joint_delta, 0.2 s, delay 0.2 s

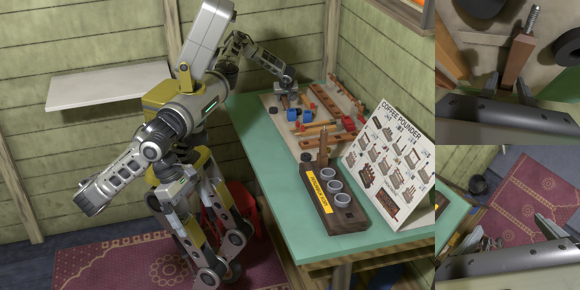R joints 145 98 -102 112 -87 108 -165, 336 -471 362, 42 0 -91, 0 -100 0, 110. L joints 78 113 -118 88 -117 58 -67, 82 720 31, -27 42 -87, -85 -53 0, 40. Torso joints 403. Base. Camera 854 -1163 1162, -44 70 -57, 87 49 -7

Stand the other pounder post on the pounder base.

L500500500500500500500460 B500500500
